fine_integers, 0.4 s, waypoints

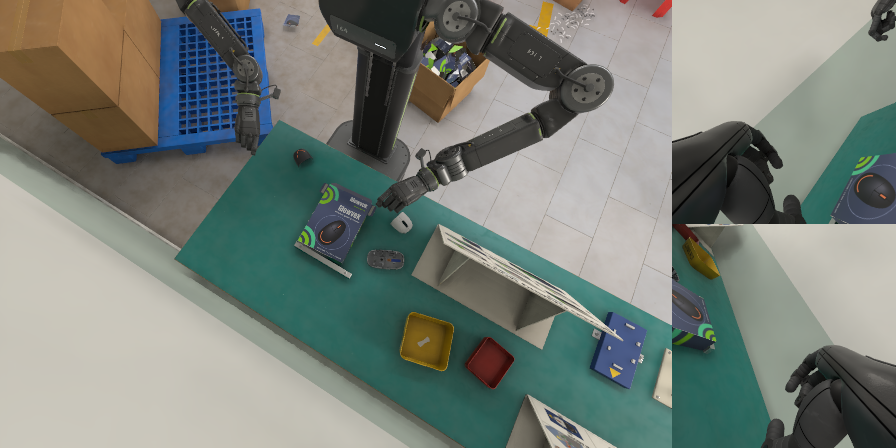R 497 -136 974, 48 5 -87, 68 61 41, 18, tips 14 18 90, 14 61 91, 5 37 62, -9 34 55, -18 33 50. L 460 263 974, 56 -27 -78, -66 42 -62, 18, tips 13 -18 90, 14 -61 92, 5 -36 62, -8 -34 55, -18 -34 49. Base. Camera 783 312 1776, -26 -16 -95, -51 86 -1
49745,-13576,97389,11637,24238,3677,1834,1378,1789,9036,1377,6106,9123,536,3662,6205,-863,3369,5533,-1811,3295,5015,46028,26308,97427,-13062,23164,-7615,1780,1338,-1814,9043,1375,-6086,9152,483,-3622,6202,-842,-3367,5538,-1824,-3378,4893,0,0,0

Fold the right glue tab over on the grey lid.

46673,-1695,93417,10511,25568,6802,1820,1381,1775,9036,1361,6107,9117,538,3641,6135,-869,3356,5547,-1737,3300,4952,45147,24028,94190,-11100,24094,-9078,1782,1338,-1799,9043,1362,-6089,9147,482,-3624,6148,-845,-3369,5481,-1851,-3384,4867,0,0,-1
